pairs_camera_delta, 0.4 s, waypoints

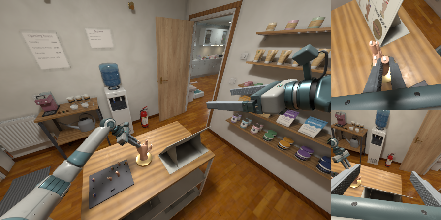R 211 -43 402, -46 -6 89, 83 -38 40, 128. L -192 247 784, 55 63 56, 21 54 -81, 17. Base. Camera 841, 0 -86 -52

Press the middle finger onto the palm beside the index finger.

R: position x=-1 y=+0 z=-1 rotation rx=+0.1 ry=+0.0 rz=+0.0 | L: position x=+3 y=-2 z=+2 rotation rx=+0.2 ry=+0.1 rz=+0.1 grip=-17 | base forward=+0 left=+0 turn_left=+0.0
